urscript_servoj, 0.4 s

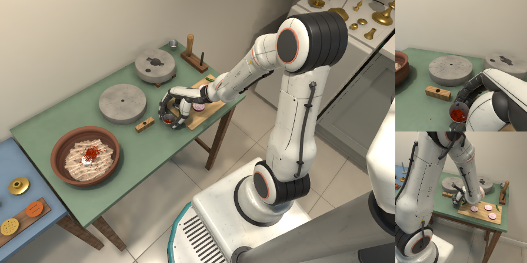R joints 15 18 137 84 44 -111, 515 76 28, -8 50 -86, 99 15 -1, 36, tips 21 35 176, 34 91 178, 9 93 178, -14 59 84, -31 58 76. Torso joints 525. Base. Camera 8 381 886, 39 -37 -84, -55 -83 11
servoj([0.2560, 0.3171, 2.3868, 1.4715, 0.7635, -1.9369])
rq_move(187)
set_thumb([0.021, 0.035, 0.176])
set_index([0.034, 0.091, 0.178])
set_middle([0.009, 0.093, 0.178])
set_ring([-0.014, 0.059, 0.084])
set_little([-0.031, 0.058, 0.076])
set_torso([0.525])
set_base([0.000, 0.000, 0.0000])

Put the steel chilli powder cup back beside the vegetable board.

servoj([0.2518, 0.3112, 2.3917, 1.4804, 0.7548, -1.9400])
rq_move(183)
set_thumb([0.021, 0.033, 0.177])
set_index([0.034, 0.093, 0.179])
set_middle([0.009, 0.094, 0.178])
set_base([0.000, 0.000, 0.0001])
